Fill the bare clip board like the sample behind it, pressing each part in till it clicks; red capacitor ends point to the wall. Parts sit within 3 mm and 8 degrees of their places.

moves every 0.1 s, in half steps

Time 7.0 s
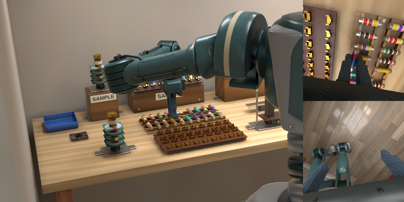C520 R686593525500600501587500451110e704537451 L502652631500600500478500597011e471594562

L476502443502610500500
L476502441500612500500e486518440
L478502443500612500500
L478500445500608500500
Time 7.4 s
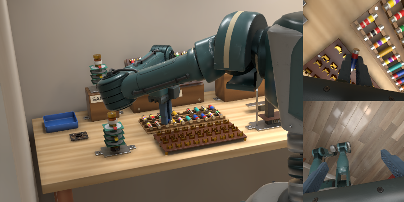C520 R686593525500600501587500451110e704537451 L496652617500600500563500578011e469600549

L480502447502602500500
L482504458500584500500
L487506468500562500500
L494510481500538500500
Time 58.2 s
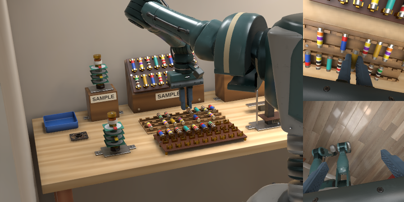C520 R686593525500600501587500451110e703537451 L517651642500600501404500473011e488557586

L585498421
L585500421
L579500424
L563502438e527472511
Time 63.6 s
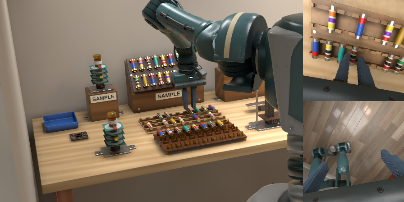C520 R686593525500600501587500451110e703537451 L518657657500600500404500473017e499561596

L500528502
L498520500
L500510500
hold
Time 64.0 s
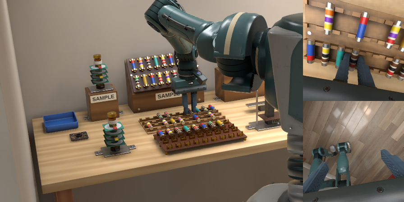C520 R686593525500600501587500451110e703537451 L518662657500600500404500473017e500563598

hold
L500500500500500500483
hold
hold
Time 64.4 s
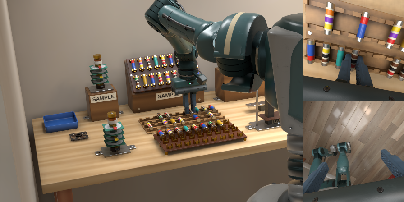C520 R686593525500600501587500451110e703537451 L518662657500600500404500473011e501563598

hold
L500498500
L500482500
L500464498
L509458487
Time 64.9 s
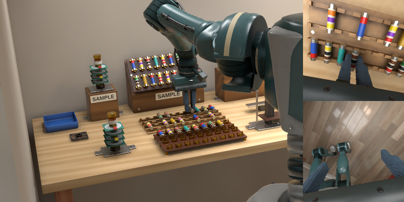C520 R686593525500600501587500451110e703537451 L518658657500600500404500473011e499561596

L519464474
L537474454e486468482
L554484433
L565492421
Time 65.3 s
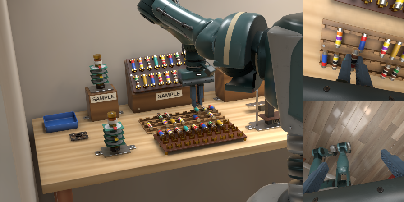C520 R686593525500600501587500451110e703537451 L526652648500600501404500473011e496554592

L570498415
L572500415
L565502423
L553504435498500500500
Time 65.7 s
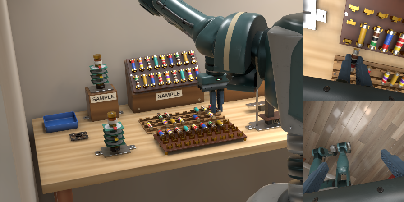C520 R686593525500600501587500451110e703537451 L541652630500600501404500473011e497549591

L540506450
L525510471e521488508
L514512485e517494508
L505508494e508500505
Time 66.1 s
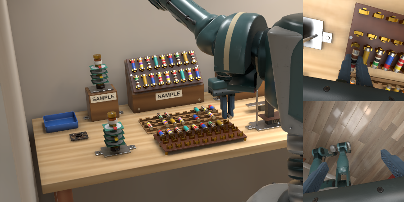C520 R686593525500600501587500451110e703537451 L547653623500600500404500473011e501546593

Le504502502
L500500500
hold
hold
hold
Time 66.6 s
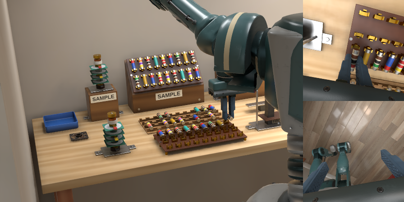C520 R686593525500600501587500451110e703537451 L547654622500600500404500473011e502546593

L500510502
L500520502
L500522502
L500520502
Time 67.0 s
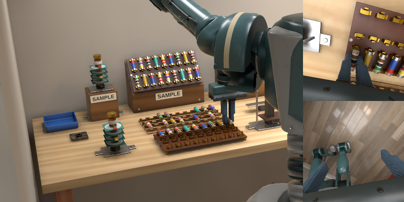C520 R686593525500600501587500451110e703537451 L547657623500600500404500473011e503547594

L500522500
L500526500
L500530500500500500500
hold
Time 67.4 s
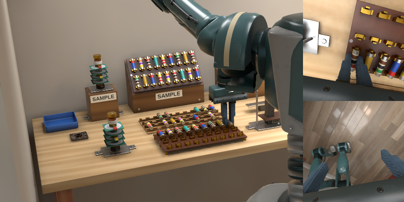C520 R686593524500600501587500451110e703537451 L547659623500600500404500473011e504548595

L500510500
L500500500
L500496500
hold
hold
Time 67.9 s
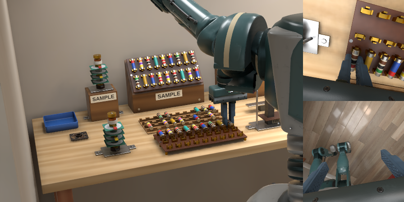C520 R686593525500600501587500451110e703537451 L547659623500600500404500473011e504548595

hold
L500500500
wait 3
L500500500500500500510
L500500500500500500506
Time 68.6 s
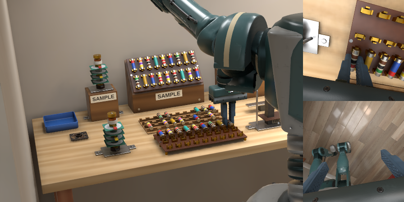C520 R686593525500600501587500451110e703537451 L547659623500600501404500473016e504548595

L500498500
L500484498
L500464498498500500500
L489462505
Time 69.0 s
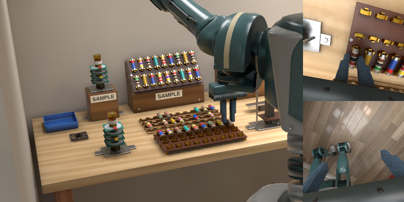C520 R686593525500600501587500451110e703537451 L547657623500600500404500473017e502547593

L474474513
L447488524
L423492538
L404496546
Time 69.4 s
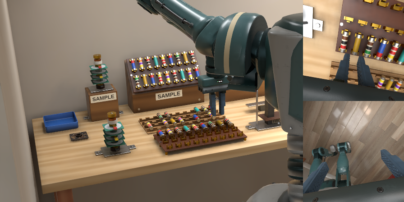C520 R686593525500600501587500451110e703537451 L537651628500600500404500473017e493549588

L396500551
L392502553500500500500e459534473
L389502554e468532478
L394500551500500500500e477534487
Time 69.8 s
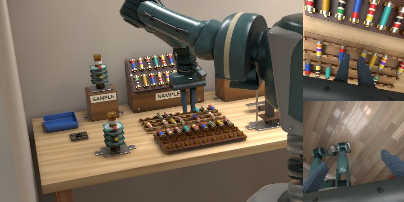C520 R686593525500600501587500451110e703537451 L517651638500600500404500473017e484556582

L398500549e488528497
L415504543e498522504
L434508533e503518508
L459514522e509512513
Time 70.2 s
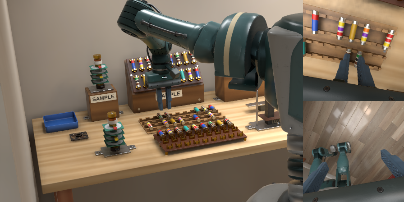C520 R686593525500600501587500451110e703537451 L495652648500600499404500473017e483562582

L479520512e509508511
L493516505e507504509
L498508502
hold
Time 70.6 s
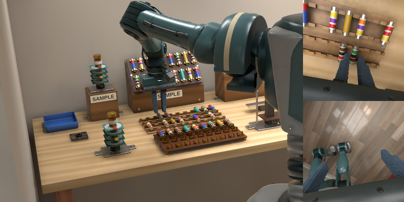C520 R686593525500600501587500451110e703537451 L492655649500600500404500473017e484563584

hold
L500510500
L500522502
L500526502
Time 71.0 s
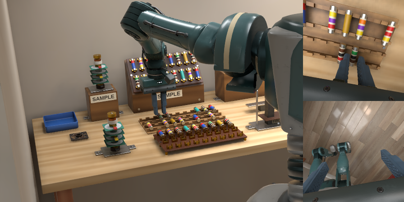C520 R686593525500600501587500451110e703537451 L492657649499600500404499473017e485564585

L500524500
L500518500
L500510500500500498483
hold
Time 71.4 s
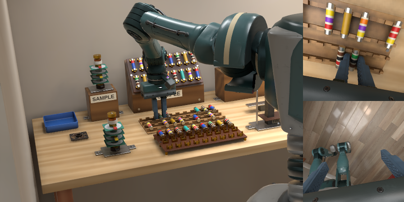C520 R686593525500600501587500451110e703537451 L492661649500600500404500473016e486565587

hold
L500500500
L500498500
L500482500
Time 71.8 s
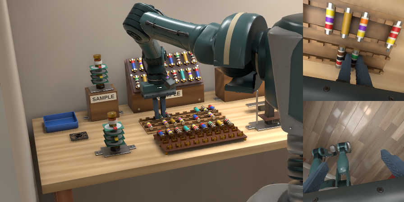C520 R686593525500600501587500451110e703537451 L492661649500600500404500473011e486565586

L500464498500502500500
L501458490500514500500
L500464480500528500500
L503478470500546500500e470500463
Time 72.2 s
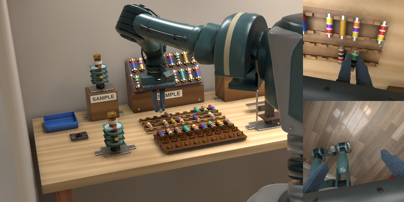C520 R686593525500600501587500451110e703537451 L492653647500600500401500487011e481564581

L506488462500558500500e483478472
L505490456500568500500e492458477
L504492444500584500500e495448473
L503498432500600500500e495446469
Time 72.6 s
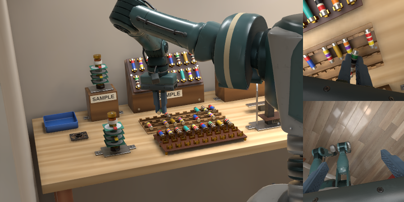C520 R686593525500600501587500451110e703537451 L494651636500600500409500542011e478557575

L506502426500610500500e496450467
L514502429500610500500e495460469
L527502435500610500500e499466476
L537500438500610500500
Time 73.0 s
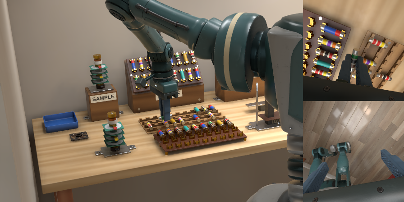C520 R686593525500600501587500451110e703537451 L498651622500600500468500595011e478548569

L529500435500612500500
L512500429500612500500
L492500425500610500500
L480500421500610500500
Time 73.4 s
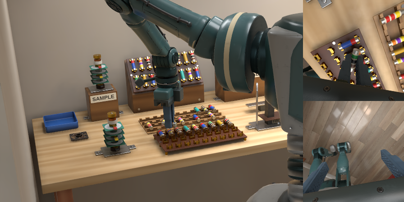C520 R686593525500600501587500451110e703537451 L499651606500600500548500588011e477541562

L478502425500606498500
L483502432500598498500e504472464
L492504445500580500500
L500506462500560500500
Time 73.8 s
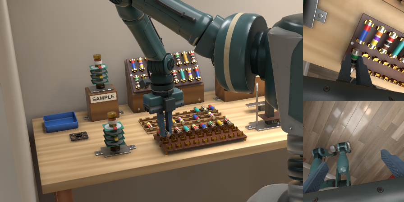C520 R686593525500600501587500451110e703537451 L497651593500600500592500540011e478535554

L502510478500536500500
L501512488500518500500
hold
L500502500500502500500
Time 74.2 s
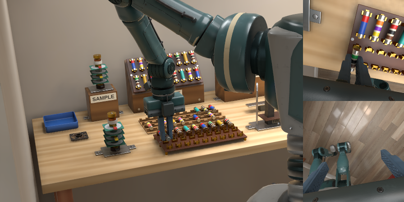C520 R686593525500600501587500451110e703537451 L497653591500600500596500528011e477535554

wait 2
L500500500
hold
L502506498
L504516498500502500500
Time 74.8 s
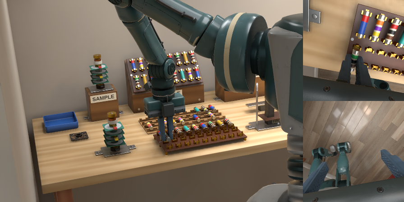C520 R686593525500600501587500451110e703537451 L497654590500600500596500528011e477536554

L504522498
L502520500
L500520500
L500524500
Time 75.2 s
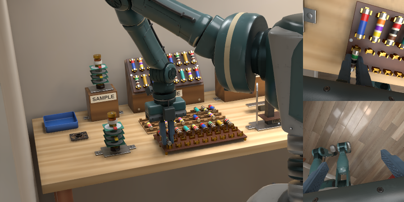C520 R686593524500600501587500451110e703537451 L498657590500600500596500527011e477538557

L498530500
L500530500
L500516500
L500504500
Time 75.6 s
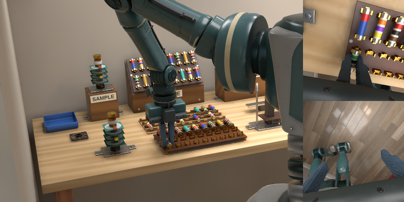C520 R686593524500600501587500451110e703537451 L498658590500600501596500527011e476539558

L500498500
hold
hold
hold
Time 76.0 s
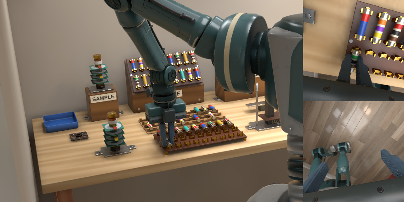C520 R686593525500600501587500451110e703537451 L498658590500600501596500527011e477539557

L500498500498500500510
L500498500498500500506
hold
L500488498
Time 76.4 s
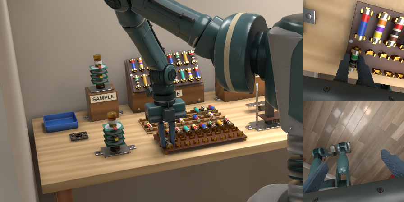C520 R686593525500600501587500451110e703537451 L498658591500600500596500527017e477539557

L500470498
L501464508
L504472523
L505484549
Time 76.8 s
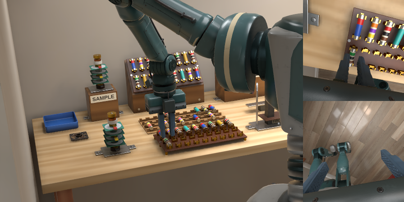C520 R686593525500600501587500451110e703537451 L498652593500600500596500527017e477536554

L510492578
L513496600
L514498610
L514498612
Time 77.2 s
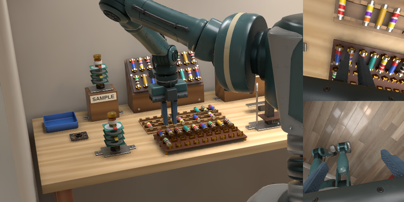C520 R686593525500600501587500451110e703537451 L501650615500600499596500527017e474546561

L514498608
L512502594
L508508573
L507516551
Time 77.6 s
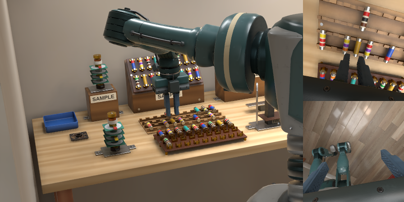C520 R686593525500600501587500451110e703537451 L503651633500600499596500528017e474565570

L505522529502502500500
L501520512
hold
L500502500
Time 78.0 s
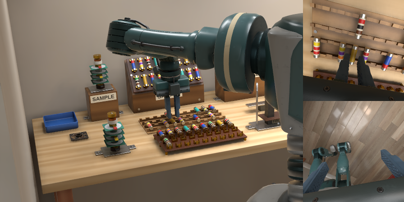C520 R686593525500600501587500451110e703537451 L503655636500600500596500527017e474572572

hold
hold
L500508500
L500518500
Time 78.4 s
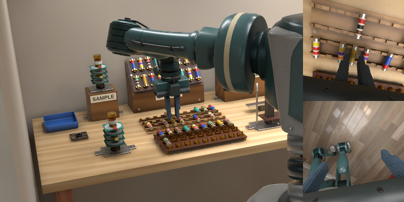C520 R686593525500600501587500451110e703537451 L503656636500600500596500527017e474572572

L500526500
L500526500
L500520500
L500512500
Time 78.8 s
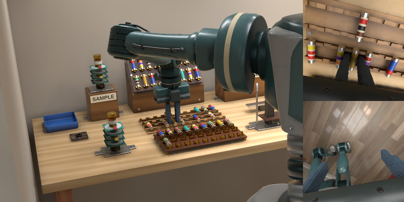C520 R686593525500600501587500451110e703537451 L503661636500600500596500527017e474575573

L500508500
hold
hold
L500498500500498500483
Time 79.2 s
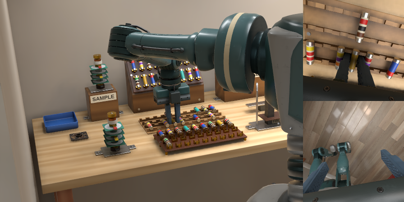C520 R686593525500600501587500451110e703537451 L503661636500600500596500527017e474575573

hold
L500500500500500500500
hold
L500496500
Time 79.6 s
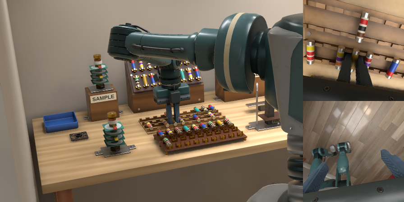C520 R686593525500600501587500451110e703537451 L503661636500600500596500527011e474575573

L500478500
L500462496
L500460484
L501466468
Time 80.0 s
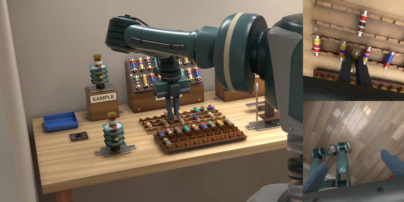C520 R686593525500600501587500451110e703537451 L503654634500600500596500527011e474570572

L501474440
L501484416
L501492398
L502498392
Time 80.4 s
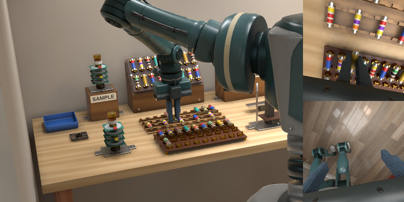C520 R686593525500600501587500451110e703537451 L504651615500600501596500527011e474551565

L504500394
L502502404
L502504422
L502506442
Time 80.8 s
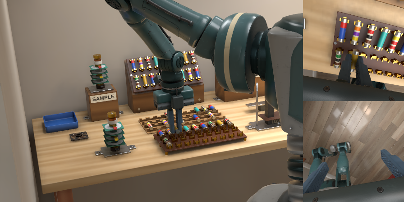C520 R686593525500600501587500451110e703537451 L504651598500600500596499527011e477539557

L502510464
L500512482
L499508494
hold
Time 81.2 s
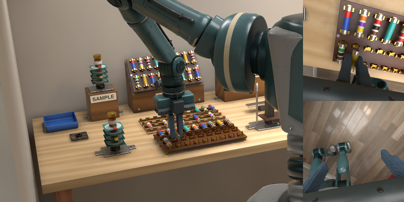C520 R686593525500600501587500451110e703537451 L504653593501600500596499527011e477537557

hold
L500512502
L500522502
L500522502
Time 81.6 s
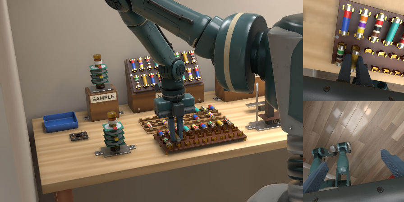C520 R686593525500600501587500451110e703537451 L504655593501600500596499527011e477539558

L498518500500500502500
L500520500
L500526500
L500528500
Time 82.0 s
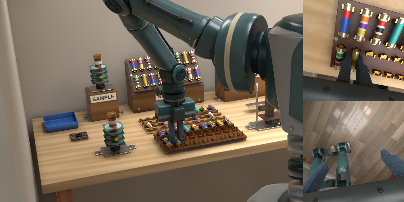C520 R686593524500600501587500451110e703537451 L504658593500600500596500527011e476542561

hold
L500510500
L500500500
L500496500
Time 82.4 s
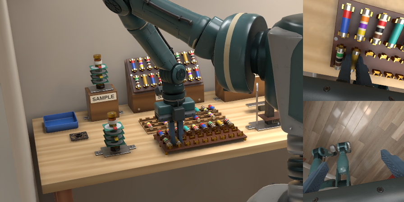C520 R686593525500600501587500451110e703538451 L504658593500600500596500527011e476542560

hold
hold
hold
L500500500
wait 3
L500500500500500500510
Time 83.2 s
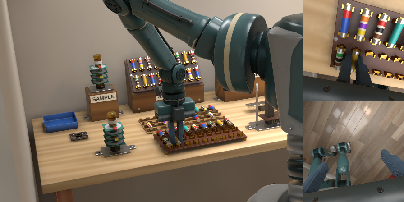C520 R686593525500600501587500451110e703537451 L504658593500600500596500527011e476542560

L500500500500500500506
hold
hold
L500492500
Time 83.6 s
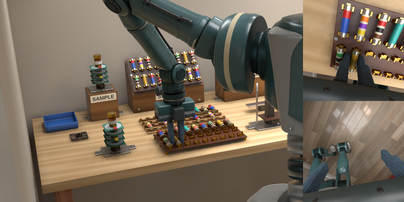C520 R686593525500600501587500451110e703537451 L504658593500600500596500527017e476542560

L500472500
L504462504
L508468519
L516480542
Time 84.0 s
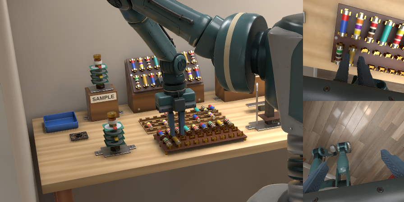C520 R686593525500600501587500451110e703537451 L505652596500600500596500527017e477538558

L528488575
L539494601
L546498616
L546500618500502500500
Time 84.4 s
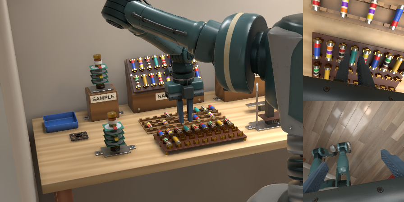C520 R686593525500600501587500451110e703537451 L514650617500600499596500527017e475552566

L542500609
L538500599
L531504584502500500500
L527510567
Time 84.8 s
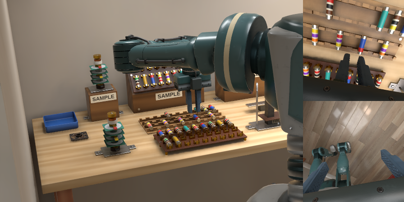C520 R686593525500600501587500451110e703537451 L520651635500600499596500527017e477585575

L519518544
L512522523
L503516508
hold
